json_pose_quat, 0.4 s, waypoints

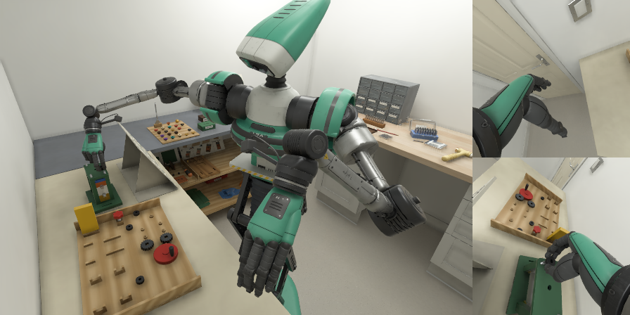R 298 -619 1051, -1 0 -100, 65 76 -1, 14, tips 13 33 123, 24 58 124, 5 66 126, -10 43 55, -22 42 51. L 495 227 1234, 0 0 -100, -100 0 0, 96, tips 15 12 123, 21 -106 124, 4 -106 125, -13 -107 122, -28 -104 102. Base. Camera 809 369 1631, -74 -47 -48, -55 84 2
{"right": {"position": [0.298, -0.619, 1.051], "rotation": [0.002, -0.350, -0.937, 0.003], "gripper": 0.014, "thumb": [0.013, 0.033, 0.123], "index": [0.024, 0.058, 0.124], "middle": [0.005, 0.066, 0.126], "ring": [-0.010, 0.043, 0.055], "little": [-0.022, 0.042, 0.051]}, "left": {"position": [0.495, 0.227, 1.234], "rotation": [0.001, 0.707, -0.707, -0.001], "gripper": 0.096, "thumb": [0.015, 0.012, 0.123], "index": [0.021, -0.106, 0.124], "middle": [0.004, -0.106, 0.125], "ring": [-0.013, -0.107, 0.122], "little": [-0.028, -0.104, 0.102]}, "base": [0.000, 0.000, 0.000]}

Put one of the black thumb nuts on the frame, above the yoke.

{"right": {"position": [0.294, -0.620, 1.039], "rotation": [0.003, -0.350, -0.937, 0.003], "gripper": 0.000, "thumb": [0.019, 0.062, 0.112], "index": [0.021, 0.043, 0.119], "middle": [0.005, 0.048, 0.119], "ring": [-0.010, 0.044, 0.055], "little": [-0.021, 0.041, 0.051]}, "left": {"position": [0.495, 0.226, 1.234]}}
